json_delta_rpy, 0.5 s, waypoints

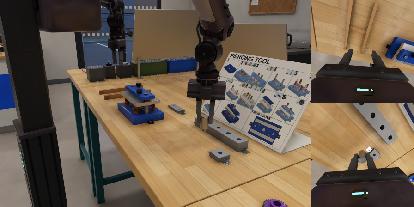R 319 -407 106, 0 -1 -100, 62 -79 1, 25. L 369 269 191, 1 0 -100, 1 -100 0, 60. Base. Camera -219 -888 403, 55 77 -33, 81 -58 -1

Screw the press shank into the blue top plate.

{"right": {"position": {"x": -0.9, "y": 133.8, "z": 36.7}, "rotation": {"roll": 0.0, "pitch": 0.1, "yaw": 32.9}, "grip": 0.09}, "left": {"position": {"x": 0.1, "y": 0.7, "z": -0.3}, "rotation": {"roll": -0.1, "pitch": 0.0, "yaw": 0.0}}, "base": {"forward": -0.1, "left": 0.0, "turn_left": 0.0}}
